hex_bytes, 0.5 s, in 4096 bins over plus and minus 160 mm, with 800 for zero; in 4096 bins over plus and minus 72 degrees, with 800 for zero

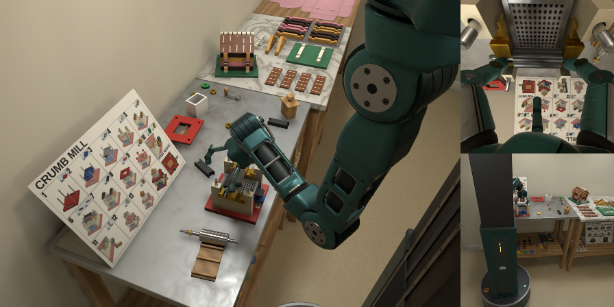R -15 723 686, -43 89 15, -70 -22 -68, 101, tips 0 -62 152, 51 29 153, -48 28 152. Base. Camera 1700, 0 69 72, 100 0 0

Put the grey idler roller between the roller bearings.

7838506D87FA8057F636D8008008008278187F97D781B7FE800800800
